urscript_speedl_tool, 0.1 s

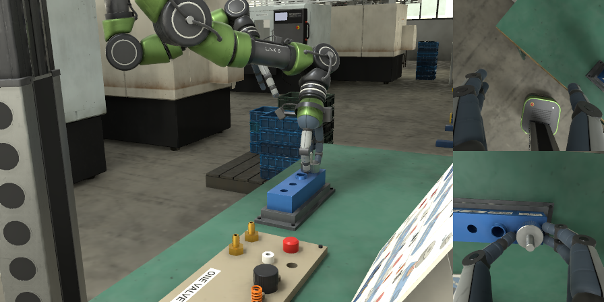R 185 314 1030, 0 100 1, 39 0 92, 42, tips 0 -29 145, 12 30 147, -12 30 146. L 122 178 1344, 37 93 7, 9 4 -100, 126, tips 0 75 145, 12 -74 147, -12 -74 147. Base. Camera 397, -1 26 97, 100 3 0

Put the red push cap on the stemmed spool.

speedl(in_tool([0.000, 0.001, -0.061, 0.00, 0.00, 0.00]), a=5) # right
rq_move(166) # right
set_thumb([0.000, 0.000, 0.000]) # right
set_index([0.000, 0.000, 0.000]) # right
set_middle([0.000, 0.000, 0.000]) # right
speedl(in_tool([0.000, 0.000, 0.000, 0.00, 0.00, 0.00]), a=5) # left
rq_move(0) # left
set_thumb([0.000, 0.000, 0.000]) # left
set_index([0.000, 0.000, 0.000]) # left
set_middle([0.000, 0.000, 0.000]) # left
set_base([0.000, 0.000, 0.00])
